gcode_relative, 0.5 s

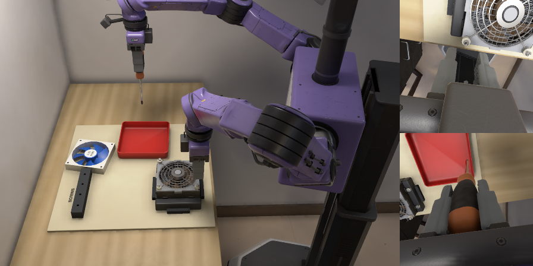R 586 -94 265, -1 1 -100, 24 -97 -1, 30. L 342 185 137, 0 0 -100, 24 -97 0, 27. Camera 188 992 948, 14 -76 -64, -98 -20 2

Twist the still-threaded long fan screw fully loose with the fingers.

T1 G91 G1 X-0.4 Y-0.4 Z0.1 A0.0 B0.0 C0.0 S20.2
T2 G91 G1 X0.0 Y0.2 Z-1.1
